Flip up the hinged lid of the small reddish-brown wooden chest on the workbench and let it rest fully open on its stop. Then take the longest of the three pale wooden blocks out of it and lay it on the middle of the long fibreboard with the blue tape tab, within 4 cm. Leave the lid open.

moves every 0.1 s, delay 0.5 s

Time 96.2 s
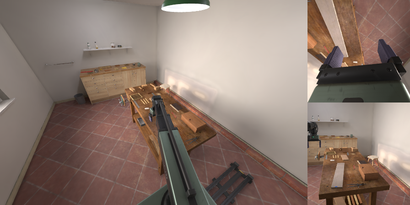C535 R507657413500600500412500453094e510608388

hold
B500499501
B500495502
B500489503
B500483505
B500478508
B500474510
B499469511
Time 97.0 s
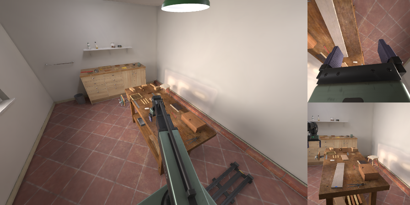C535 R507657413500600500412500453094e510608388

B498464513
B499459514
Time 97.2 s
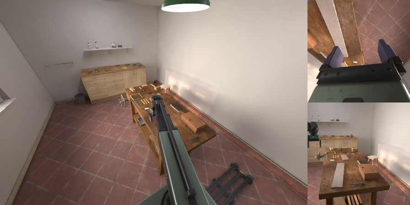C535 R507657413500600500411500453094e511608388

B498455516
B497451517
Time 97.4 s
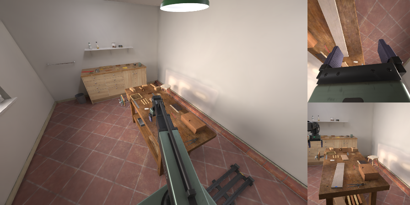C535 R507657413500600500412500453094e510608388

B497447519
B495443520
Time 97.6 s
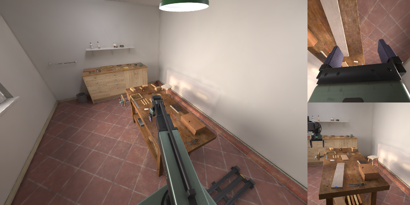C535 R507657413500600500412500453094e511608388

B493440521
B492438522
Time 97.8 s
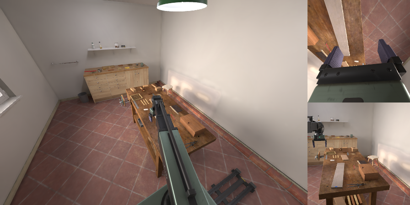C535 R507656413500600500412500453094e510608388

B492435523
B490433523
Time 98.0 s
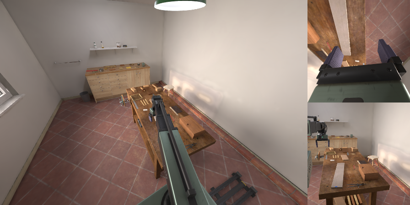C535 R507656413500600500412500453094e510608388

B488432524
B487431524
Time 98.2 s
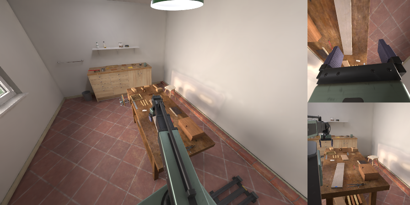C535 R507657413500600500412500453094e511608388

B485430525
B484430525
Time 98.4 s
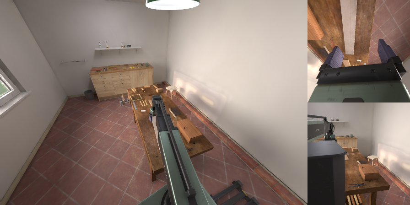C535 R507656413500600500412500453094e510608388

B483430525
B481431524
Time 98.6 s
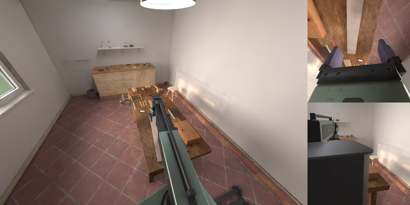C535 R507657413500600500412500453094e510608388

B480432524
B480434524
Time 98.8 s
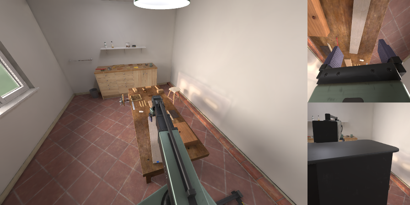C535 R507657413500600500412500453094e510608388

B478436524
B478439523
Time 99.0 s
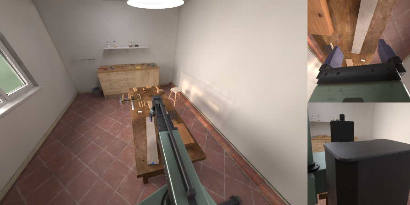C535 R507657413500600500412500453094e510608388

B478441522
B478444521
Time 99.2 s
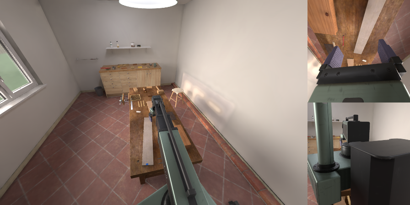C535 R507657413500600500412500453094e510608388

B478447520
B478452518
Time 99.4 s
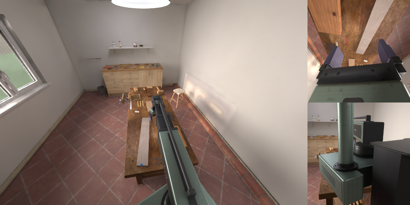C535 R507657413500600500412500453094e510608388

B480455517
B482459516
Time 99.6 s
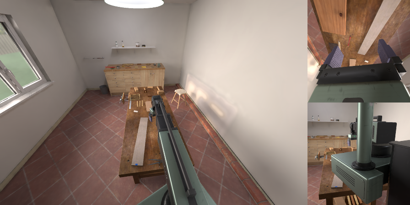C535 R507656413500600500412500453094e510608388

B482463515
B483468513
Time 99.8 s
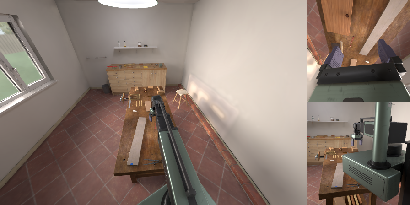C535 R507657413500600500412500453094e510608388

B485472511
B488477509
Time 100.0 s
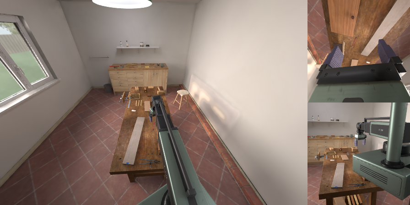C535 R507657413500600500412500453094e510608388

B490481507
B492486506
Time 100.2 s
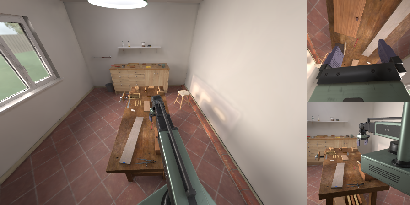C535 R507657413500600500412500453094e510608388

B495490504
B498495502
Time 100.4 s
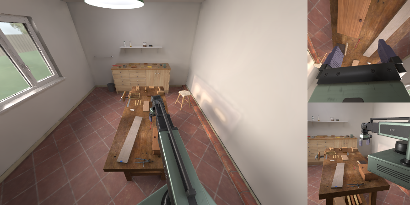C535 R507657413500600500412500453094e510608388

hold
hold
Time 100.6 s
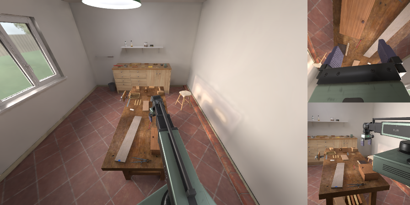C535 R507657413500600500412500453094e510608388

hold
hold
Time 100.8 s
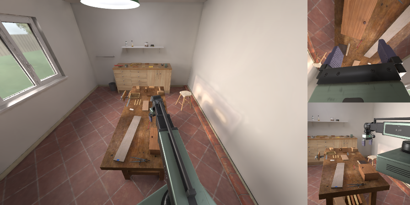C535 R507657413500600500412500453094e510608388

hold
hold
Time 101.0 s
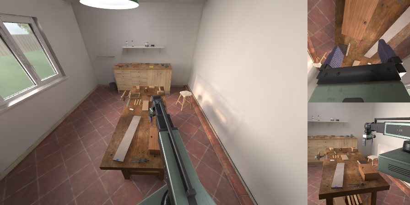C535 R507657413500600500412500453094e510608388

R498500500501506503497
R496500499502514506490
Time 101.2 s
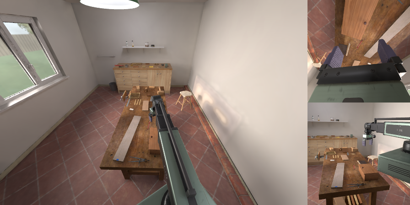C535 R507656413500600500412500453094e510608388

R494499498503522509500
R492498499503527512488
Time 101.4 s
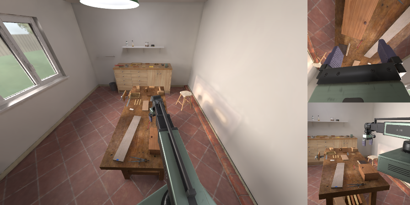C535 R507657413500600500412500453094e510608388

R491497499502529513500
R492496499501530514493
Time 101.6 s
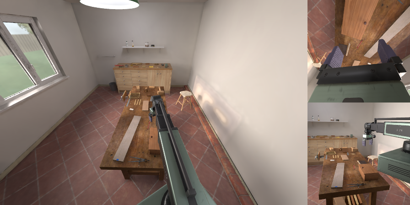C535 R507657413500600500412500453094e510608388

R492494499500530515500
R492493499500529516494
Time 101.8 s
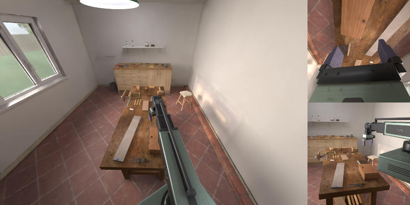C535 R506657413496600502407497463090e511608387

R493492499498529516500
R494492499497529516493
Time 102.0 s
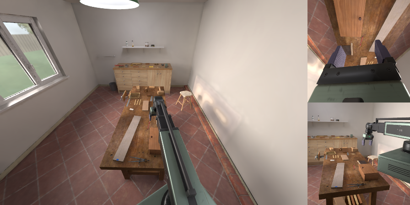C535 R504656412487599506402489483078e513608385

R494491500496528517500
R494489500495528518494
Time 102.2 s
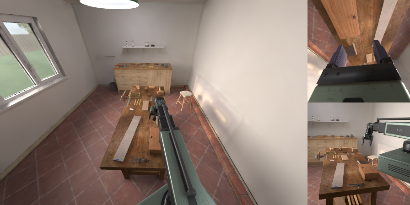C535 R502655412479597511403478506071e515608382

R495489500494528519500
R496488500494527519495
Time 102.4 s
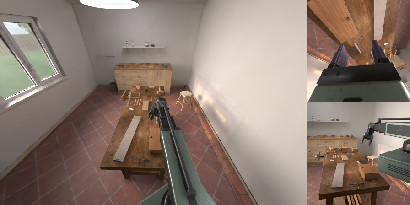C535 R500654412471594516410467528065e517608379

R497487500493526519500
R498487499492525520500
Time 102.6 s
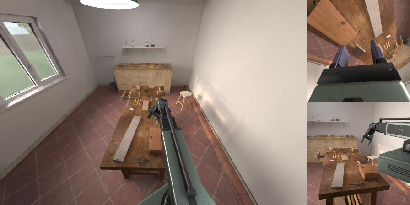C535 R499652412464591521423458548058e519608376

R499486500491525521500
R499486500491525522500
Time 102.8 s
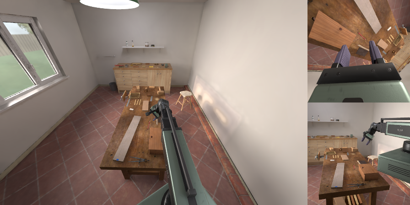C535 R498650412457586527442450565052e520608374

R500485500490524522500
R501485500489523522500
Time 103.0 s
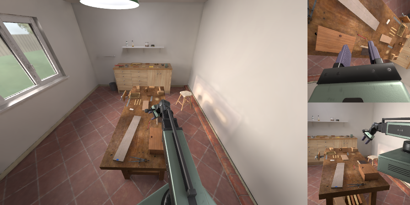C535 R497647412451581533465447577047e522608371

R502484500489522523500
R503485499490521523500
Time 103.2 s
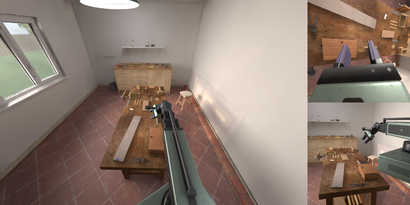C535 R496644412446575538489449585047e523608368

R503487499491517520500
R503490500493513515500
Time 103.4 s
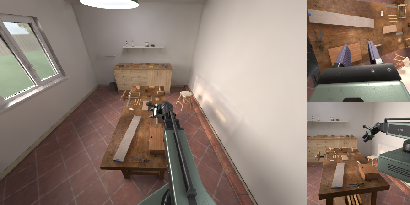C535 R496641412442568544515456588047e525608365

R502494501496508510500
R500497500498504505500
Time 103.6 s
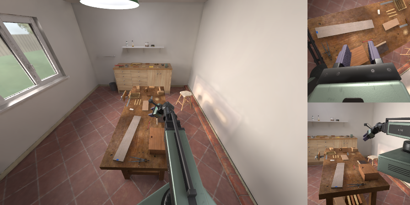C535 R496638412439562549537468587047e526608363

hold
hold
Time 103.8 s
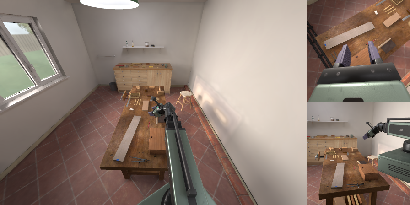C535 R497635412437555555556483581047e527608360

R500500500
hold
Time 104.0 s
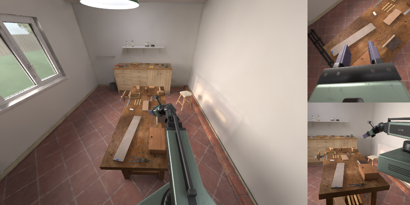C535 R498632412436551558565495575047e528608358

hold
R500502500
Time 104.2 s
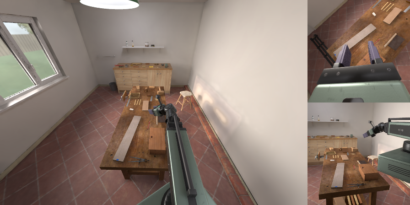C535 R498632412436549559568500573047e528608358

R500505500e501506500
R500510500e501510500
R500514500e501514500
R500517500e501518500
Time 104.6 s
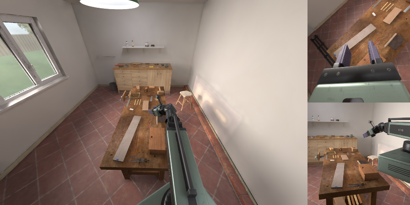C535 R498632412436549560568500573047e528608358

R500521500e500519501
R500524500e500521501
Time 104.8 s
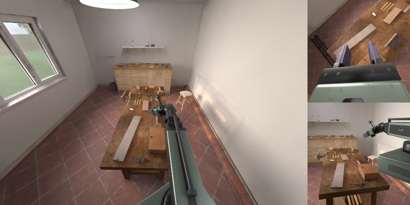C535 R498632412436549560568500573047e528608358

R500527500500500501500e500522501
R500526500e500521501
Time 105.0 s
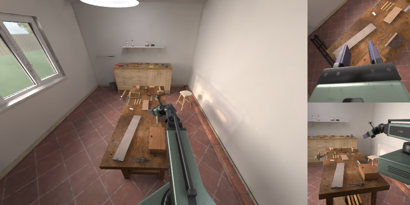C535 R498632412436549560568500573047e528607358

R500525500e500521501
R500525500e500521500
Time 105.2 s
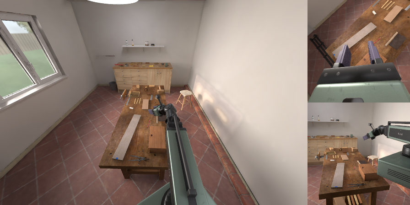C535 R498632412436549560568500573047e528607358

R500525500e500521500
R500526500e500521500
